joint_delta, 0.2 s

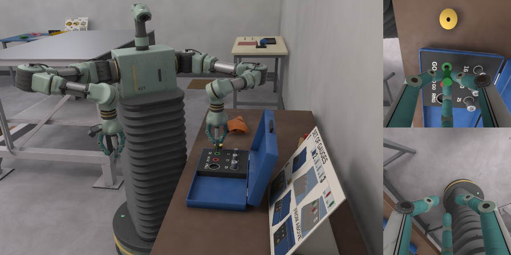R joints 109 53 -116 126 -113 90 44, 398 -248 133, 0 0 -100, -100 0 0, 35, tips 0 -26 146, 23 13 147, -22 13 147. L joints 83 44 -89 119 -131 109 131, 427 192 91, -1 1 -100, -3 100 1, 13, tips 0 16 146, 13 -7 145, -12 -7 145. Torso joints 348. Base. Camera 1591 -391 735, -85 34 -40, 39 92 -4

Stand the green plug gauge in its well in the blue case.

R500500500500500500500499t500500500i500500500m500500500 L486500497501487487508487t500493497i491505495m508505495 B500500500
